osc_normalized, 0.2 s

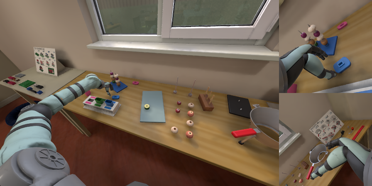R 339 -405 344, 64 72 -29, 64 -70 -31, 81, tips 13 -10 103, 18 89 104, 3 90 105. L 541 557 66, 6 -12 -99, -91 -43 0, 48, tips 13 -9 105, 18 -70 105, 4 -70 106. Base. Head 29 33. Camera 161 44 561, 62 41 -67, 48 -87 -9

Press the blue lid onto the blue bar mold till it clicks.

[0.000, 0.000, 0.000, 0.000, 0.000, 0.000, -1.00, 0.000, 0.000, 0.000, 0.000, 0.000, 0.000, 0.000, 0.000, 0.000, 0.008, -0.021, -0.045, 0.000, 0.000, 0.000, -0.21, 0.000, 0.000, 0.000, 0.000, 0.000, 0.000, 0.000, 0.000, 0.000, 0.000, 0.000, 0.000, 0.000, 0.000]
